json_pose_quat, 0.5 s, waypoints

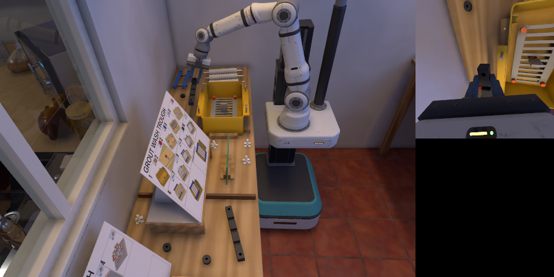R -6 -499 213, 20 -29 -93, -1 95 -30, 25. Base. Camera 1245 -277 964, -73 -11 -67, -8 99 -8
{"arm": {"position": [-0.006, -0.499, 0.213], "rotation": [0.100, -0.019, 0.983, -0.151], "gripper": 0.025}, "base": [0.000, 0.000, 0.000]}

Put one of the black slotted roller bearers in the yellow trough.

{"arm": {"position": [-0.022, -0.469, 0.200], "rotation": [0.100, -0.015, 0.983, -0.151], "gripper": 0.000}}
